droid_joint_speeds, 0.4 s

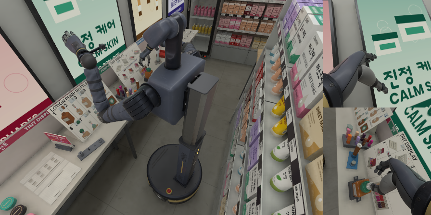R joints 63 57 -60 72 104 -70 -57, 588 -353 998, 1 -1 -100, 45 89 -1, 36, tips 14 20 124, 24 72 125, 6 71 125, -10 40 66, -22 39 60. L joints 48 8 -8 122 12 -66 29, 607 134 1368, 82 -41 -40, -50 -16 -85, 96, tips 15 12 123, 21 -106 124, 4 -106 125, -13 -107 122, -28 -104 102. Torso joints 763. Base. Camera -308 519 1731, 44 -53 -72, -79 -62 -3

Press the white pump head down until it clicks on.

[-0.01, 0.00, 0.00, -0.01, 0.00, 0.01, -0.01, 0.64, 0.000, 0.000, 0.000, 0.000, 0.000, 0.000, 0.000, 0.000, 0.000, 0.000, 0.000, 0.000, 0.000, 0.000, 0.000, 0.00, 0.00, 0.00, 0.00, 0.00, 0.00, 0.00, 0.00, 0.000, 0.000, 0.000, 0.000, 0.000, 0.000, 0.000, 0.000, 0.000, 0.000, 0.000, 0.000, 0.000, 0.000, 0.000, -0.001, 0.000, 0.000, 0.000]
